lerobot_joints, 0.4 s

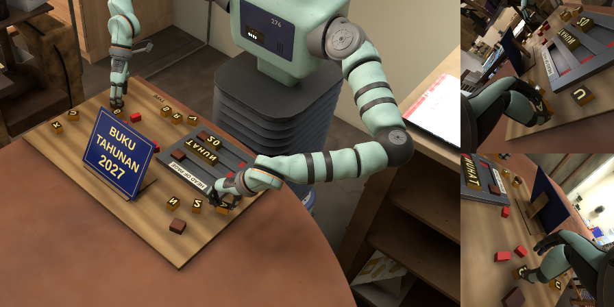R joints 82 95 -98 132 55 -35 60, 429 -269 839, 0 0 -100, 87 50 0, 42, tips 13 12 105, 17 67 106, 4 67 105. L joints 56 67 -56 101 111 -57 -19, 501 200 807, 0 0 -100, -33 94 0, 25, tips 13 -20 104, 18 -58 105, 4 -59 105. Torso joints 193. Base. Camera 1137 648 1771, -58 -41 -71, -64 76 9
{"right_j1.pos": 82.3, "right_j2.pos": 95.0, "right_j3.pos": -97.9, "right_j4.pos": 131.9, "right_j5.pos": 54.5, "right_j6.pos": -34.5, "right_j7.pos": 60.3, "right_grip.pos": 52, "right_thumb_x.pos": 13.1, "right_thumb_y.pos": 12.0, "right_thumb_z.pos": 104.6, "right_index_x.pos": 17.5, "right_index_y.pos": 66.8, "right_index_z.pos": 105.5, "right_middle_x.pos": 3.8, "right_middle_y.pos": 67.0, "right_middle_z.pos": 105.3, "left_j1.pos": 56.0, "left_j2.pos": 67.1, "left_j3.pos": -55.6, "left_j4.pos": 101.4, "left_j5.pos": 110.6, "left_j6.pos": -56.8, "left_j7.pos": -19.5, "left_grip.pos": 32, "left_thumb_x.pos": 12.9, "left_thumb_y.pos": -20.4, "left_thumb_z.pos": 104.4, "left_index_x.pos": 18.0, "left_index_y.pos": -58.0, "left_index_z.pos": 105.2, "left_middle_x.pos": 3.8, "left_middle_y.pos": -58.8, "left_middle_z.pos": 105.0, "t1.pos": 192.9, "forward.pos": 0.0, "left.pos": 0.0, "turn_left.pos": 0.0}

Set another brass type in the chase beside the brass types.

{"right_j1.pos": 82.3, "right_j2.pos": 95.0, "right_j3.pos": -97.9, "right_j4.pos": 131.8, "right_j5.pos": 54.6, "right_j6.pos": -34.5, "right_j7.pos": 60.2, "right_grip.pos": 53, "right_thumb_x.pos": 13.2, "right_thumb_y.pos": 11.7, "right_thumb_z.pos": 104.6, "right_index_x.pos": 17.5, "right_index_y.pos": 66.9, "right_index_z.pos": 105.5, "right_middle_x.pos": 3.8, "right_middle_y.pos": 66.6, "right_middle_z.pos": 105.3, "left_j1.pos": 60.4, "left_j2.pos": 63.4, "left_j3.pos": -55.4, "left_j4.pos": 100.0, "left_j5.pos": 125.1, "left_j6.pos": -73.0, "left_j7.pos": -34.5, "left_grip.pos": 13, "left_thumb_x.pos": 13.9, "left_thumb_y.pos": -32.7, "left_thumb_z.pos": 101.3, "left_index_x.pos": 17.6, "left_index_y.pos": -49.0, "left_index_z.pos": 103.1, "left_middle_x.pos": 3.8, "left_middle_y.pos": -54.8, "left_middle_z.pos": 103.8, "t1.pos": 192.9, "forward.pos": 0.0, "left.pos": 0.0, "turn_left.pos": 0.0}
